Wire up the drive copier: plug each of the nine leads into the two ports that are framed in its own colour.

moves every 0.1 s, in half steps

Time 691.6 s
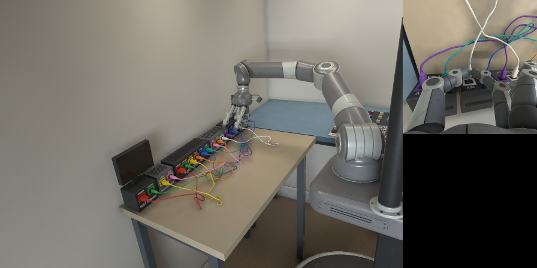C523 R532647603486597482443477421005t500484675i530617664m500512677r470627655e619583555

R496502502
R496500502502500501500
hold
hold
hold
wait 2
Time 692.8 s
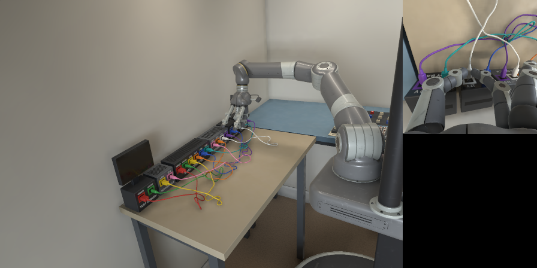C523 R531647604487597482443477421005t500484675i530617664m500512677r470627655e617584555

hold
hold
R495502503
R492502507
R492502507
R489502507
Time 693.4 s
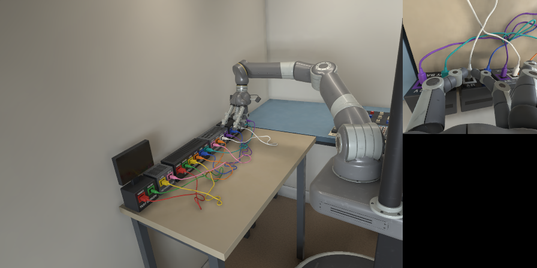C523 R531647604487597481443477421005t500484675i530617664m500512677r470627655e617584555

hold
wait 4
R497502503t500512495i500503498m500481491
R502500501t500501500i500501500m500499500
Rt500498500m500501500
R501500498t500497500m500502500
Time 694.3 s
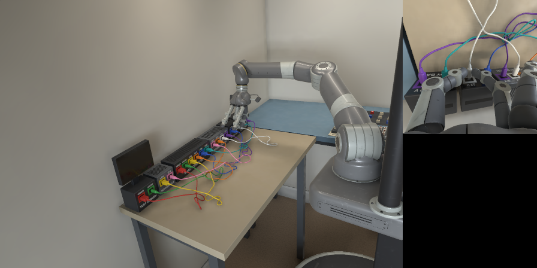C523 R531647604487597482443477421008t500482675i530618663m500514678r470627655e617583555

R506504492504496498500m500502499
R514508486508492493500
R518508481509492492500e521492494
R517506483508492493500
R509502489505494497500i500503498m500502501
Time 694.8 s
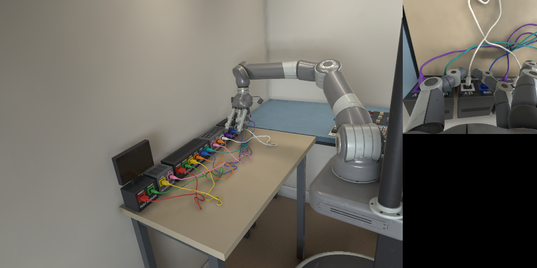C523 R534649601492599487448485416012t500480675i530617664m500516677r470627655e621582554

R503500497i500505496m500503501r500499501
Rt500499501i500506495m500503501
Ri500505495
Rt500502501i500504496m500497501r500499501
Rt500505500
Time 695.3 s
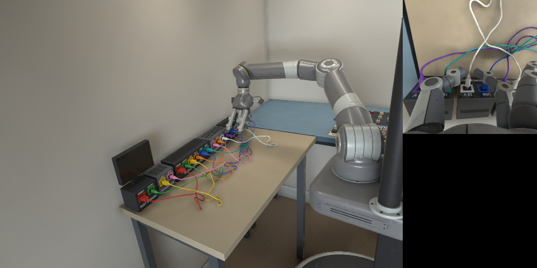C523 R535649600493599488448486416015t500480676i530621661m500518678r470626656e622581553

Rt500505500m500495500
Rt500505500m500494500
Rt500505500m500494500
Rt500505500m500494500
Rt500505500m500494500
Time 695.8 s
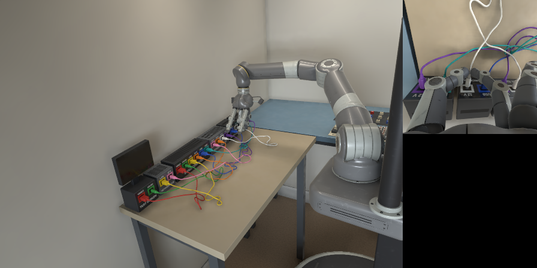C523 R535649600493599488448486416001t500486676i530621661m500511679r470625657e622581553

Rt500506499m500493499
Rt500503499m500496499
Rt500512495i500502498m500482492r500498502
Rt500521490i500499501m500469483r500494505
Rt500528485i500495504m500460475r500491508
Ri500493505r500492506
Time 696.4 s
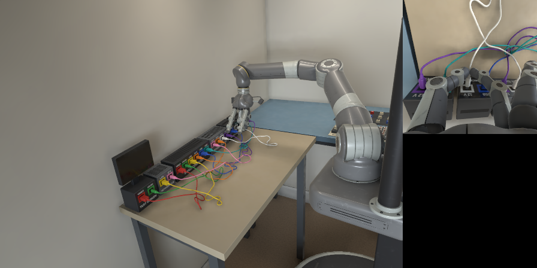C523 R535649600493599488448486416000t500487677i530618663m500509679r470620661e621581553

Ri500493505m500461476r500492506
Rt500526486i500492505r500492506
Ri500492505m500465478r500492505
R497498500i500492505r500492505
R494498501i500492504
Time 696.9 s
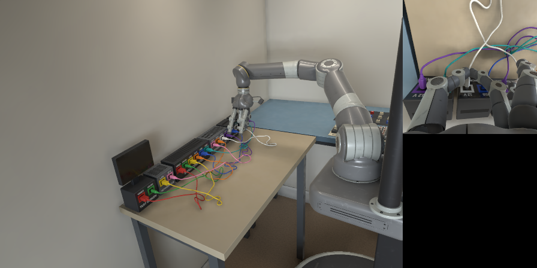C523 R535649600493599488448486416000t500489676i530606671m500506678r470607671e621581553

R492498504i500494503r500493504
R491498505i500495502
R489500507i500495502
R487500507i500495502r500497501
R487500507
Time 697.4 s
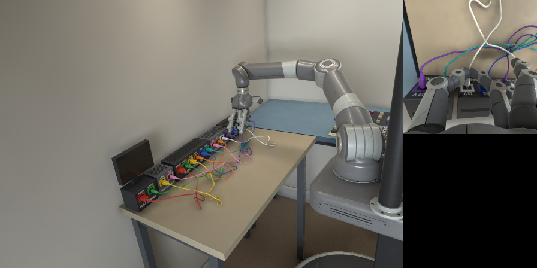C523 R534649601493599488448486416000t500489676i530596675m500506678r470600674e620581554

R486500504r500497501
R486498504r500496502
R488496506
R488498508
R488502508
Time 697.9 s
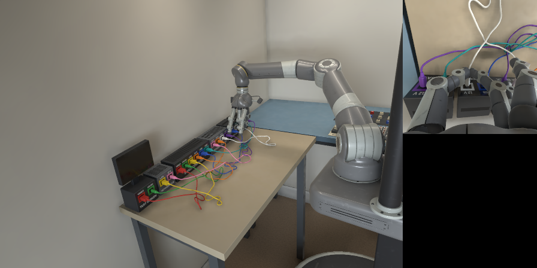C523 R534649601493599487447486416000t500489676i530595676m500506678r470596676e619581554

hold
R487504507
R485504506
R483500505
hold
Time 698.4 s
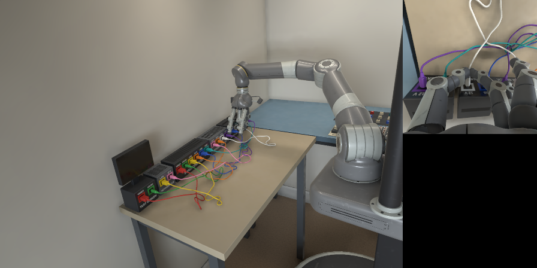C523 R534649601493599487447486416000t500489676i530595676m500506678r470596676e619581554

R485498506
hold
hold
R491502505r500499500
hold
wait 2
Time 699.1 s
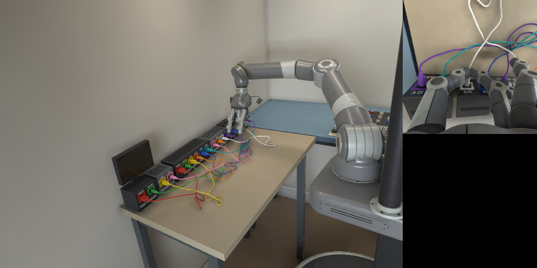C523 R533649601493599487448486416000t500489676i530595676m500506678r470596676e619581554

R495500503t500521489i500502499m500469481r500502499
R500500500t500509495i500513493m500485491r500510495
R500500500t500494499i500521488m500506498r500516491
R499498502t500489500i500523486m500513500r500521487
R500488500t500488501i500518487m500514501r500519487
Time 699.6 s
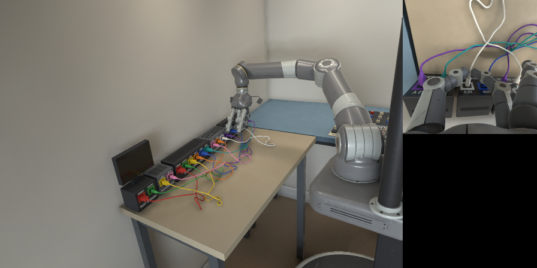C523 R533648601493599488448486416009t500483675i530618663m500515677r470615665e619581553

R500478497t500491501r500513490
R498466493501502498500t500497500m500503500e499486494
R490460490504502498500m500499500
R478456482507504495500t500501500
R468452479511508493500
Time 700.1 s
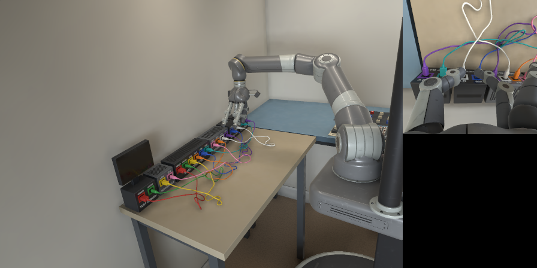C523 R530638598495600492445491417019t500478676i530625657m500520678r470624658e618575551

R461452479511508493500
R464456481509508492500
R471466485508506493500
R479476488505504497500e482490493
R492488494
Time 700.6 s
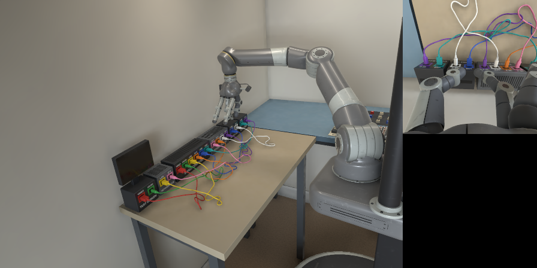C523 R522628594500600500440500420018t500478676i530625657m500519678r470624657e609567547

R498498499
hold
hold
hold
R490498487t500492500m500508500
R478494470
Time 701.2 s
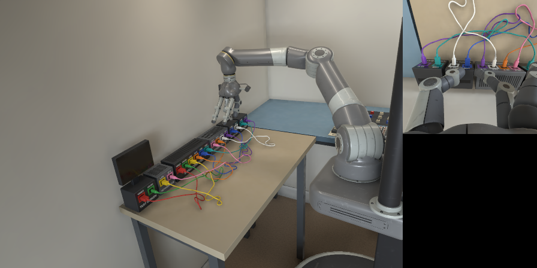C523 R521628592500600499440500420025t500475676i530625657m500523678r470624657e608567547

R465490451
R453490437e479492494
R442488420e472494493
R435484409e463490491
R431482404e456488488
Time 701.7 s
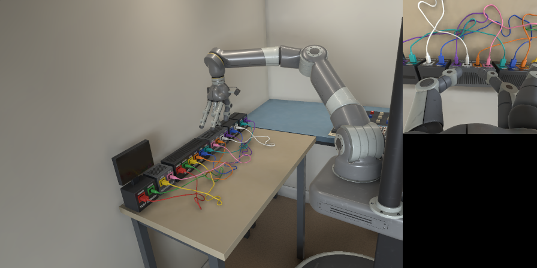C523 R506624571500600500440500420034t500470676i530625657m500527678r470624657e601564545

R430484405e450490485
R433484405e447494486
R433484405e444494483
R431484404e439494479
R430484405e435496476
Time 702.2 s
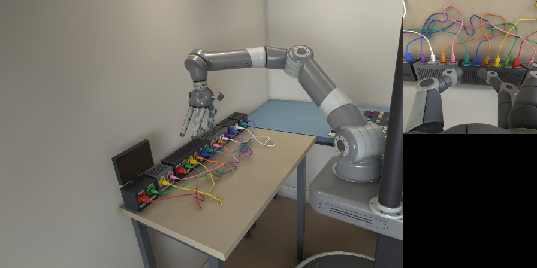C523 R486620544501600500440500420034t500470676i530625657m500527678r470624657e586562540

R432482406e434498473
R435484409e435498469
R442486420e441498468
R452490433e450500473
R466492452e465502480
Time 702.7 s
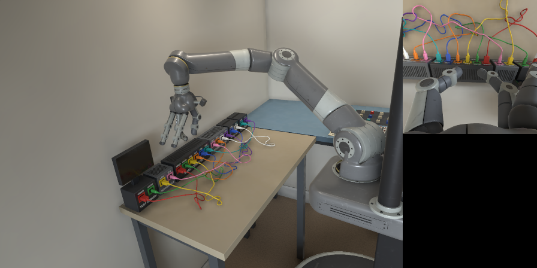C523 R470616522501600500440500420034t500470676i530625657m500527678r470624657e568561531

R478494470e477502487
R490498484
hold
hold
hold
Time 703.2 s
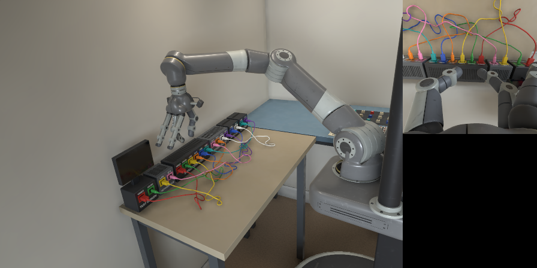C523 R468616519500600500440500420034t500470676i530625657m500527678r470624657e565561529

hold
R511494496t500491500m500509500
R526486490t500487500m500513500
R539478483
R548474479
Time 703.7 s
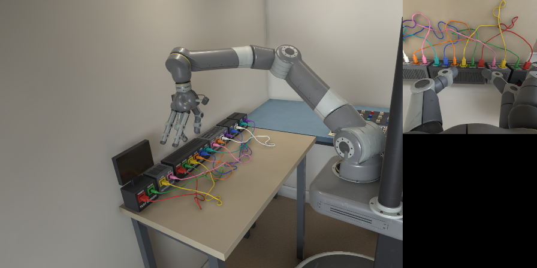C523 R474612516500600500440500420056t500459676i530625657m500539678r470624657e570558530

R553472479e545480508
R554472477e546482506
R554474477e546480504
R554472477e546480501
R554472477e544480500
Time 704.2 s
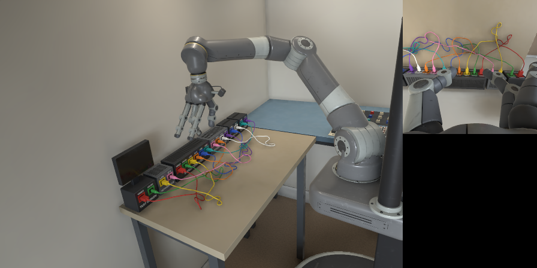C523 R490604510499600500440500420059t500458676i530625657m500540678r470624657e584553532

R550474479e540482499
R538480485e530488498
R524488489
R512494494
hold
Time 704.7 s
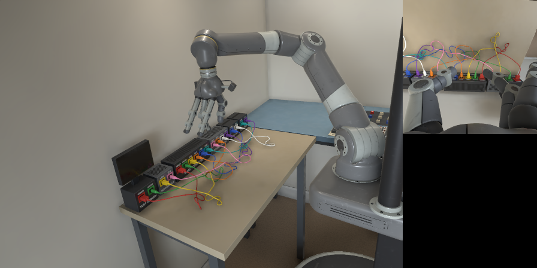C523 R498601506500600500440500420059t500458676i530625657m500540678r470624657e592550532

R500500500
hold
hold
hold
hold
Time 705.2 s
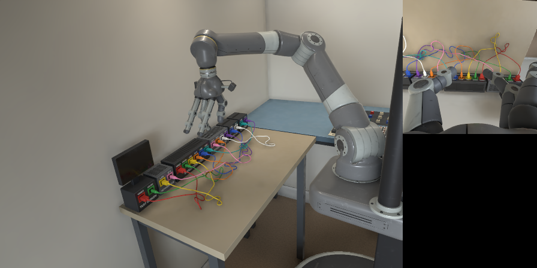C523 R498601506500600500440500420059t500458676i530625657m500540678r470624657e591550531

hold
hold
hold
hold
hold
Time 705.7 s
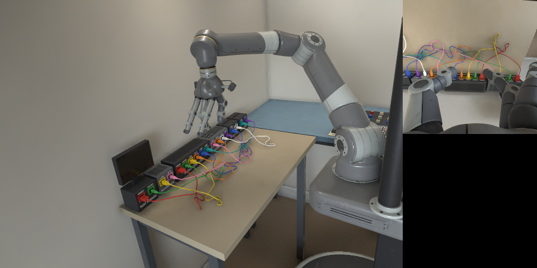C523 R498601506500600500440500420059t500458676i530625657m500540678r470624657e591550531

done
